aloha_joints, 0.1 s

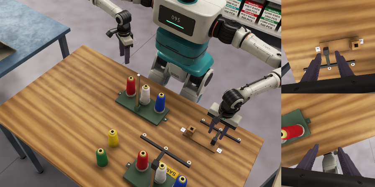R joints 94 58 -93 139 -88 89 -73, 300 -200 158, 0 0 -100, -44 -90 0, 60. L joints 94 82 -100 109 89 -84 28, 383 429 118, -1 0 -100, 3 -100 0, 44. Torso joints 344. Base. Camera 1116 529 1144, -52 -38 -76, -62 78 3
[1.638, 1.438, -1.747, 1.903, 1.551, -1.473, 0.493, 0.34, 1.647, 1.012, -1.619, 2.418, -1.530, 1.550, -1.276, 0.47, 0.344, 0.000, 0.000, 0.000]

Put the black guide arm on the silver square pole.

[1.601, 1.450, -1.762, 1.894, 1.522, -1.421, 0.508, 0.34, 1.647, 1.011, -1.619, 2.417, -1.530, 1.550, -1.276, 0.47, 0.344, 0.000, 0.000, 0.000]
